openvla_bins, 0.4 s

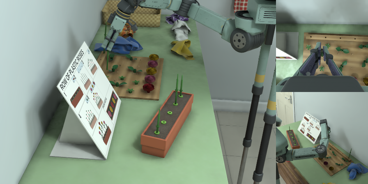R -135 -208 1791, -45 79 42, 6 -44 89, 6. Base. Camera 806, 3 -90 -44

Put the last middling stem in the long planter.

160 154 65 129 123 125 0 128 128 128
